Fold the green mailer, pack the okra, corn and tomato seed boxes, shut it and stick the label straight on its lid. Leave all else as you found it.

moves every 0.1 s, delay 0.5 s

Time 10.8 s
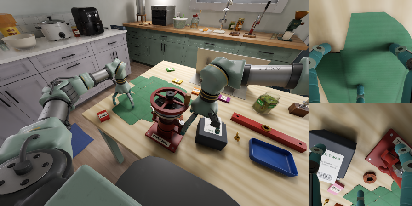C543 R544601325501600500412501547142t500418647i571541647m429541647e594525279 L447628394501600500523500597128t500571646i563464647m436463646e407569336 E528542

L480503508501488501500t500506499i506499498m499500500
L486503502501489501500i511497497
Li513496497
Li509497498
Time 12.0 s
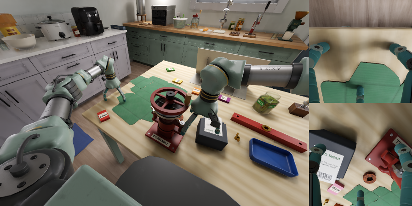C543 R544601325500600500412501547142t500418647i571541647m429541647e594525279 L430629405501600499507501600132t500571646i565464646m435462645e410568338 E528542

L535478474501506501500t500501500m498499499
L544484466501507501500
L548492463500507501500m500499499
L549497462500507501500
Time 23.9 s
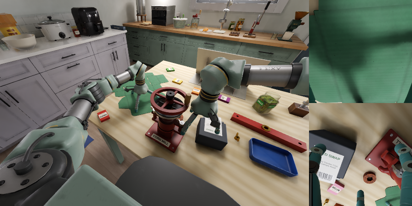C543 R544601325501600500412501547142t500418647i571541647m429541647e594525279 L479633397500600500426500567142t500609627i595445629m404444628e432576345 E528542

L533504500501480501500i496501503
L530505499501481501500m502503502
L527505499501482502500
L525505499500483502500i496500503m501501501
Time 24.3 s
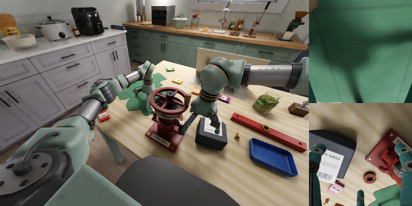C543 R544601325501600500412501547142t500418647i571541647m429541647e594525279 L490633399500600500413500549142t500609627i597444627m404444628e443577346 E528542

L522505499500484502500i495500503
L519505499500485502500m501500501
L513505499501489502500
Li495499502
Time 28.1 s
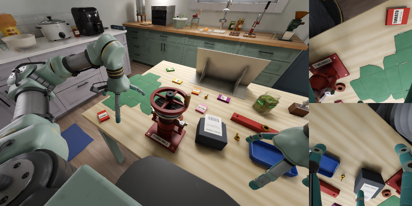C543 R578588278500600500412500547142t500418647i571541647m429541647e628518229 L460591346498600501411498546142t500609627i595445629m405445629e396552330 E528542

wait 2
E493501
E471505
E440510
E412514
E402516
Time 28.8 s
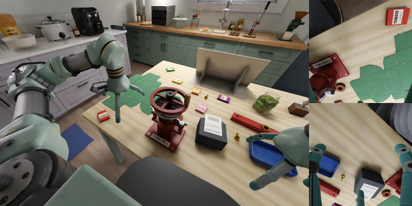C543 R578587278500600500412500547142t500418647i571541647m429541647e628518229 L460591346498600501411498545142t500609627i595445629m405445629e396552330 E528542

E415514
E444509
hold
hold
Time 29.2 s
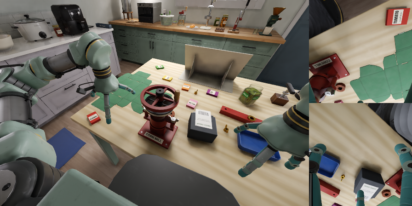C545 R567587292500600500405500530142t500418647i571541647m429541647e625517253 L439591338498600501404498528142t500609627i595445629m405445629e379552310 E517544

hold
hold
hold
hold
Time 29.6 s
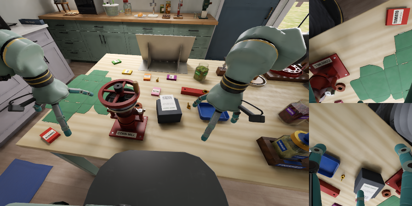C548 R546586310500600500400500501142t500418647i571541647m429541647e613516290 L410590317498600500400498499142t500609627i595445629m405445629e361551273 E501547

hold
B497505496
B493513490
B488522483
B483530477
B478539470
B475546464
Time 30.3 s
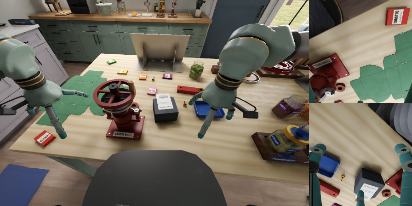C548 R545586311500600500400500500142t500418647i571541647m429541647e612516291 L409590316498600500400498498142t500609627i595445629m405445629e360551271 E500547

B473552460
B470557457
B468561454
B467563451
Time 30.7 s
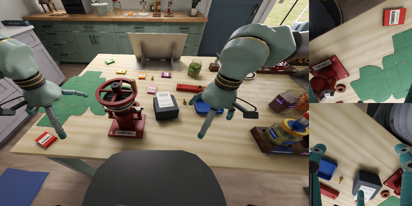C548 R545586310500600500400500500142t500418647i571541647m429541647e610516288 L409589315497600500400497498142t500609627i595445629m405445629e357551271 E500547

R499498498 B467564451
B467564451
B468562452
B469560454
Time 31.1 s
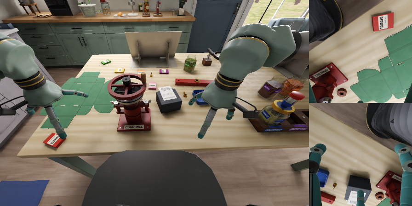C548 R545586310500600500400500500142t500418647i571541647m429541647e609516287 L409589316498600500400498498142t500609627i595445629m405445629e357551272 E500547

B471555457
B473550461
B476543466
B480537472
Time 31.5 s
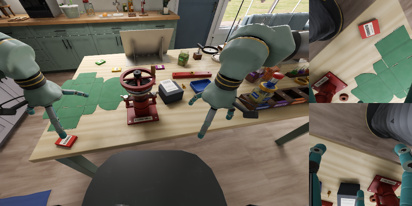C548 R545585311500600500400500500142t500418647i571541647m429541647e610516288 L409590316498600500400498498142t500609627i595445629m405445629e358551273 E500547

B485528478
B489520485
B494510492
B497505497
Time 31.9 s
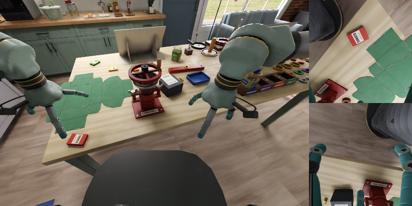C548 R545585311500600500400500500142t500418647i571541647m429541647e612517289 L410590316498600500400498498142t500609627i595445629m405445629e359551273 E500547

B498506497
B495512493
B492520489
B488528485
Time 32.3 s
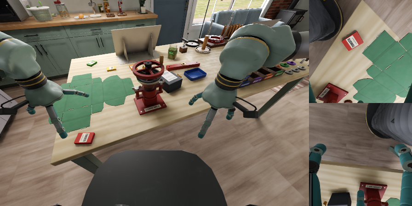C548 R546585311500600500400500500142t500418647i571541647m429541647e613517291 L410590316498600500400498498142t500609627i595445629m405445629e361551273 E500547

B486535482
B484541478
B482547475
B479552472
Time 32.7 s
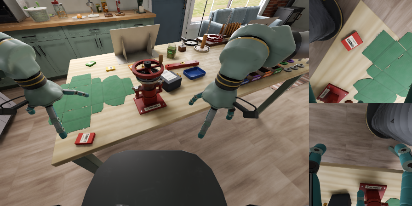C548 R545586310500600500400500500142t500418647i571541647m429541647e610516289 L409589315497600500400497498142t500609627i595445629m405445629e358551270 E500547

B478556470
B477561468
B475565466
B474567465
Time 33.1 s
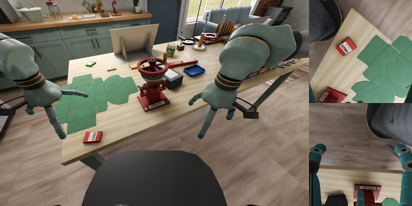C548 R545585310500600500400500500142t500418647i571541647m429541647e610516289 L409589315498600500400498498142t500609627i595445629m405445629e358551272 E500547

B473569464
B473570463
B473571462
B474571462
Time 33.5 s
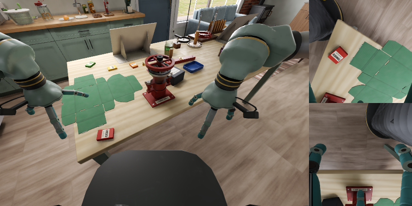C548 R545586310500600500400500500142t500418647i571541647m429541647e609516288 L409589316497600500400497498142t500609627i595445629m405445629e357551272 E500547

B474570463
B474568464
B475565465
B476562467
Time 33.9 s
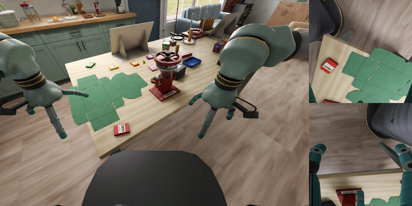C548 R545585311500600500400500500142t500418647i571541647m429541647e609516288 L409590316498600500400498498142t500609627i595445629m405445629e357551272 E500547

B477558469
B479553472
B481548474
B483543478
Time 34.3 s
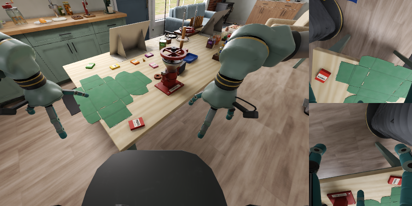C548 R545585311500600500400500500142t500418647i571541647m429541647e610516289 L409590316498600500400498498142t500609627i595445629m405445629e358551272 E500547

B486537481
B488530484
B491522487
B493515492
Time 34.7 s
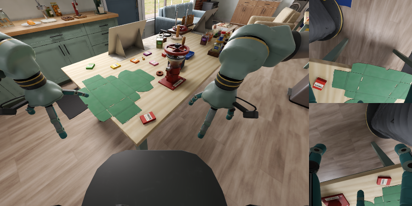C548 R545585311500600500400500500142t500418647i571541647m429541647e611517290 L410590316498600500400498498142t500609627i595445629m405445629e359551272 E500547

B497508496
hold
hold
hold
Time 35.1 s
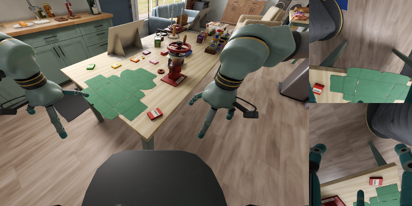C548 R546585311500600500400500500142t500418647i571541647m429541647e613517290 L410590316498600500400498498142t500609627i595445629m405445629e361551272 E500547

hold
hold
hold
hold
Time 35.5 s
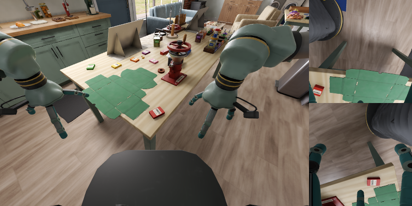C548 R545586311500600500400500500142t500418647i571541647m429541647e613517291 L410590316498600500400498498142t500609627i595445629m405445629e361551272 E500547

hold
hold
B501504498
B503510494
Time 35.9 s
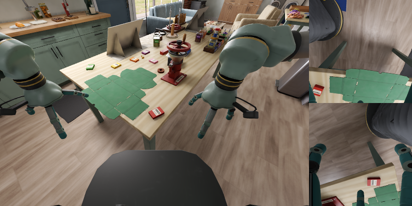C548 R545585310500600500400500500142t500418647i571541647m429541647e612516291 L409590316498600500400498498142t500609627i595445629m405445629e360551271 E500547

B506518490
B509526486
B512534482
B514541478
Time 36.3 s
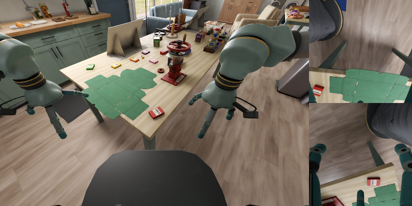C548 R545585310500600500400500500142t500418647i571541647m429541647e612516291 L409590316498600500400498498142t500609627i595445629m405445629e360551272 E500547

B516547475
B518552472
B520557469
B522561467
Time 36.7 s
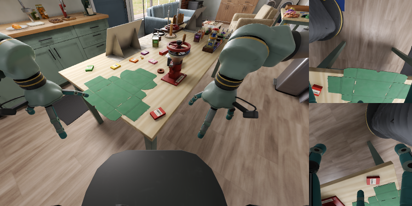C548 R545586311500600500400500500142t500418647i571541647m429541647e609516292 L409589316497600500400497498142t500609627i595445629m405445629e357551274 E500547

B523565465
B525568463
B525570462
B526571461
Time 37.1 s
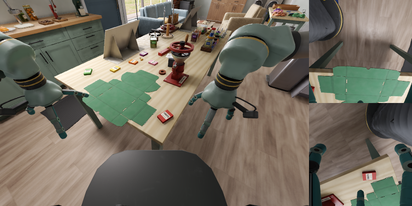C548 R545586311500600500400500500142t500418647i571541647m429541647e609516291 L409589316498600500400498498142t500609627i595445629m405445629e357551274 E500547

B526571461
B526570461
B524569463
B524567464
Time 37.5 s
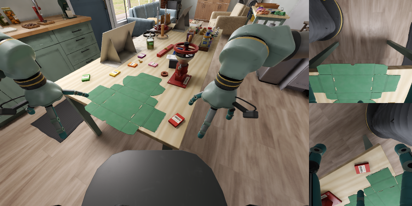C548 R545585311500600500400500500142t500418647i571541647m429541647e609516291 L409590316498600500400498498142t500609627i595445629m405445629e357551275 E500547

B523563465
B521559467
B519555470
B517550473
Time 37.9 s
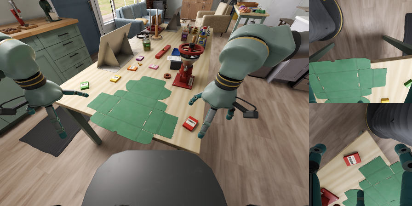C548 R545585311500600500400500500142t500418647i571541647m429541647e610516291 L409590316498600500400498498142t500609627i595445629m405445629e358551274 E500547

B515543477
B513536480
B510530484
B507523488
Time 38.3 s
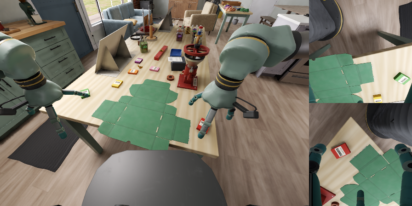C548 R545585310500600500400500500142t500418647i571541647m429541647e611516290 L410590316498600500400498498142t500609627i595445629m405445629e359551274 E500547

B505515492
hold
hold
hold
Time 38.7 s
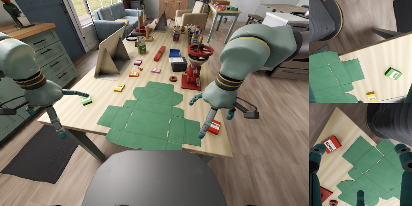C548 R546585310500600500400500500142t500418647i571541647m429541647e612517290 L410590316498600500400498498142t500609627i595445629m405445629e360551273 E500547

hold
hold
hold
hold
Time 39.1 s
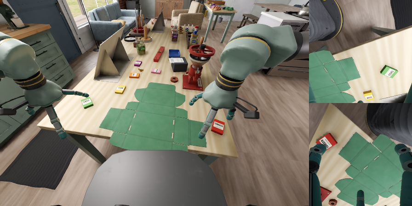C548 R546585310500600500400500500142t500418647i571541647m429541647e614516290 L410590315498600500400498498142t500609627i595445629m405445629e361551271 E500547

hold
hold
Lt500497503i498501502m501501501
Lt500473520i486507512m511507511
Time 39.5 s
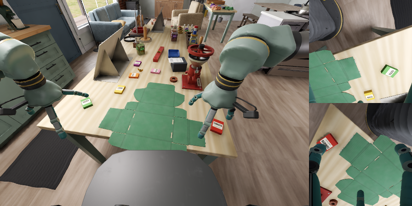C548 R545585310500600500400500500142t500418647i571541647m429541647e612516291 L409590316498600500400498498142t500609627i595445629m405445629e360551271 E500547

Lt500440529i454524526m543526526
Lt500411521i431536525m567540526
Lt500398494i435534515m565538515
Lt500415474i458522504m542524504
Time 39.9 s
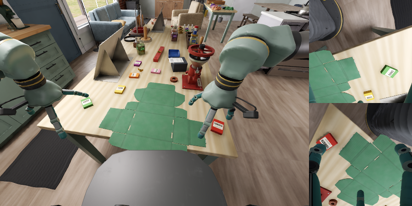C548 R545585310500600500400500500142t500418647i571541647m429541647e612516291 L409590316498600500400498498142t500609627i595445629m405445629e360551271 E500547

Lt500453478m519511499
Lt500489493i492504498m507504499
Li491506494m512507492
Lt500513507i494506480m508504480
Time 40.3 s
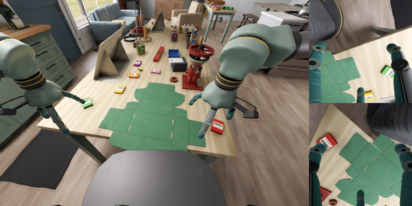C548 R545585310500600500400500500142t500418647i571541647m429541647e612516291 L409590316498600500400498498081t500535657i546470656m451473656e360551271 E500547

Lt500522510i501504462m502500462
Lt500521508i504501461m494496460
Lt500516507i506496471m493494472
Lt500508503i501497484m498496488
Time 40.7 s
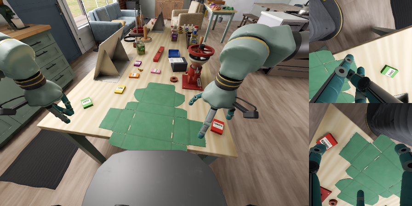C548 R545585310500600500400500500142t500418647i571541647m429541647e612516291 L409590316498600500400498498029t500474636i515486656m481490656e360551271 E500547

Lt500505501i504498495m497498497
Lm499499498
Rt500503501i499499501m501499501
Rt500527509i493497504m506496504
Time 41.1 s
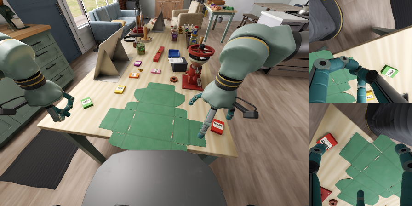C548 R545585310500600500400500500142t500418647i571541647m429541647e612516291 L409590316498600500400498498009t500492644i513493618m486493617e360551271 E500547

Rt500560509i473487509m526485509
Rt500586496i453477509m545473509
Rt500588474i453477505m545473505
Rt500557474i468485501m530482501
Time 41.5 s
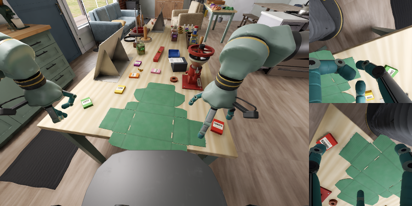C548 R545585310500600500400500500142t500418647i571541647m429541647e612516291 L409590316498600500400498498010t500499646i516491609m484490609e360551271 E500547

Rt500526483
Rt500506496i494497499m506497499
Rt500494504i495495494m509495493
Rt500482511i494493479m508496480
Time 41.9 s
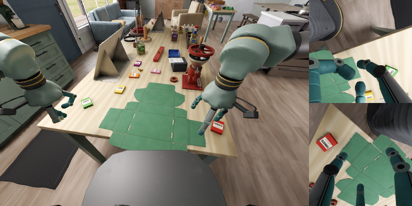C548 R545585310500600500400500500052t500491653i539526657m459523657e612516291 L409590316498600500400498498009t500500646i517491609m484490608e360551271 E500547

Rt500478512i498494462m505498462
Rt500478510i506500460m496503463
Rt500480508i505503475
Rt500483508i501504487m498504486
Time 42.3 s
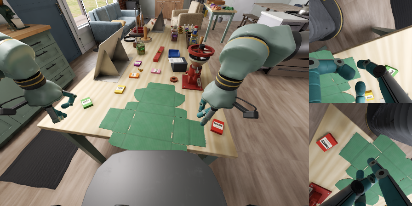C548 R545585310500600500400500500033t500531632i516515656m481510656e612516291 L409590316498600500400498498009t500500646i517491609m484490608e360551271 E500547

Rt500493502i502502494m497503494
Rt500497500i502501496
R501502505m499501497 L506500506
R502509520500502500500 L520504522500502500500
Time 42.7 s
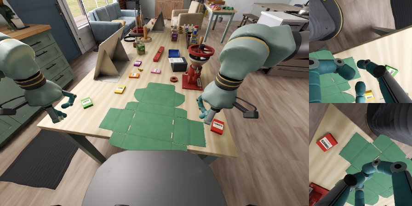C548 R545585310500600500400500500013t500513642i514507618m486506619e612516291 L409590316498600500400498498009t500500646i517491609m484490608e360551271 E500547

R502516535500504500500 L535509539500504500500
R503522546500506500500 L547513552500506500500
R504524551500507500500 L551514557500507499500
R504525552500507500500 L553514557500508499500
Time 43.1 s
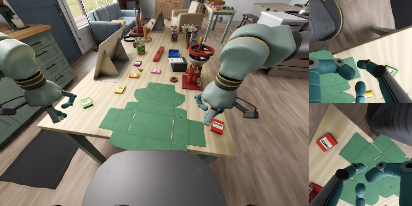C548 R545585310500600500400500500010t500501646i516509608m484510610e612516291 L409590316498600500400498498009t500500646i517491609m484490608e360551272 E500547

R504525551501507500500 L552513556501508499500
R503527549501507500500 L552513556501508499500
R503531545501508500500 L551514556501508499500
R503539537501508500500e487524519 L551517557501508499500
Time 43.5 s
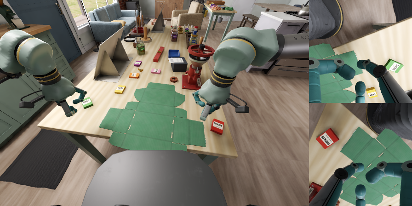C548 R545590321500600500400500504009t500500646i517510608m484510608e610520296 L419593328498600500400498502009t500500646i517491609m484490608e370552288 E500547

R503545527501507500500e489527517 L546525553501507499500
R502547516e492528514 L536539543501506500500
R501545508e494529512 L523551530
R500539503e496525509 L511556517501502500500
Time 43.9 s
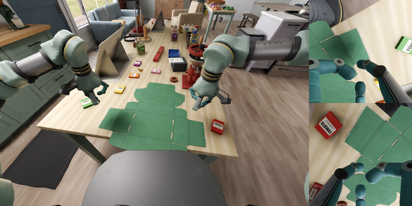C548 R546599337500600500401500512009t500500646i517510608m484510608e605526302 L435597345499600499401499511009t500500646i517491609m484490608e385554304 E500547

R499532500 L504551508
R499525499 L500542502
R500520499 L500532500
R500515499 L500522499
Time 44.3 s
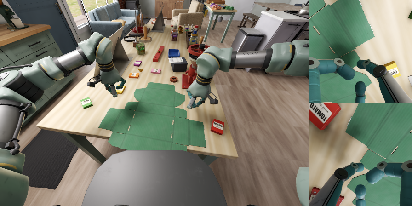C548 R547613346500600500402500519009t500500646i517510608m484510608e602534306 L449606361500600499402500518009t500500646i517491609m484490608e400559313 E500547

R500512499 L500515499
R500509499 L500510499
R500507499 L500507499
hold
